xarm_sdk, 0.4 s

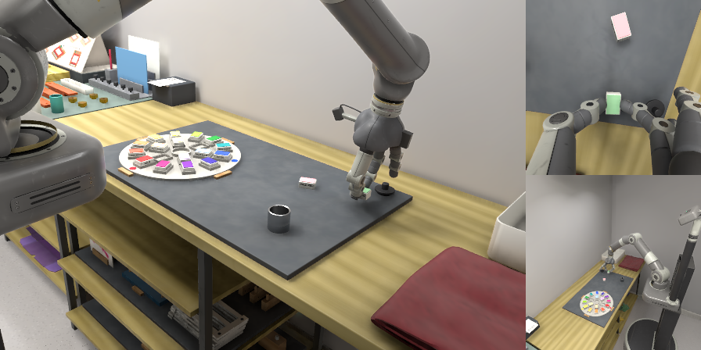R 646 -268 61, 5 16 -99, 100 8 6, 21, tips 0 -23 175, 30 106 171, 0 21 177, -30 108 169. Base. Camera -212 -668 492, 72 56 -41, 63 -77 4
arm.set_servo_cartesian([646.0, -267.5, 60.7, 176.4, -9.1, 95.0])
arm.set_gripper_position(116)
arm.move_thumb(0.0, -23.3, 175.2)
arm.move_index(30.3, 106.0, 170.8)
arm.move_middle(0.0, 20.8, 177.3)
arm.move_ring(-30.3, 107.6, 169.4)
base.move(0.0, 0.0, 0.0)

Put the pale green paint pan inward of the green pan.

arm.set_servo_cartesian([643.2, -210.4, 88.7, 176.3, -9.1, 106.5])
arm.set_gripper_position(32)
arm.move_thumb(0.0, -14.2, 172.3)
arm.move_index(30.3, 99.0, 174.8)
arm.move_middle(0.0, 7.8, 172.9)
arm.move_ring(-30.3, 97.6, 174.7)
base.move(0.1, 0.0, 0.0)
